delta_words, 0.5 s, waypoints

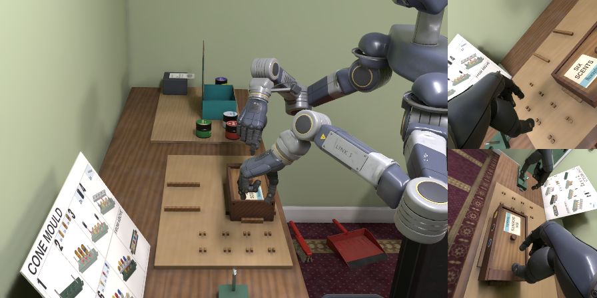R 114 607 1320, -2 100 0, -30 0 -95, 15, tips 15 25 125, 15 68 126, 7 43 73, -10 40 66, -21 39 60. L 100 608 1040, 0 100 0, 97 0 -26, 27, tips 15 -18 125, 15 -76 126, 6 -43 74, -10 -40 66, -21 -39 60. Base. Camera 755, 2 42 91, 100 -4 0

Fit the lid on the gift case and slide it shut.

R right 4 up 11 away 23 tipaway 0 open 1t500500500i500500500m500500500r500500500l500500500 L right 0 open 1t500501500i500499500m500500499r500500500l500500500 B500500500
